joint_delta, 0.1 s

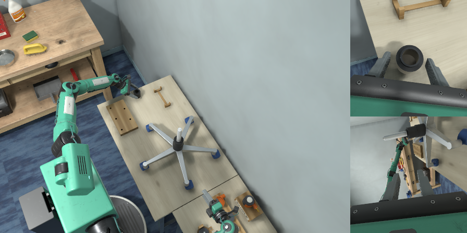R joints 29 47 -18 96 -57 78 23, 569 -245 281, 1 97 -26, -1 -26 -97, 36. L joints 48 70 -79 55 -28 39 -87, 612 657 13, 60 -35 -71, -50 -86 0, 72. Torso joints 711. Base. Camera 182 -493 1781, 28 41 -87, 86 -51 4

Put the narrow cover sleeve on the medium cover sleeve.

R500500500500500500500500 L494479504477502499492500 B500500500
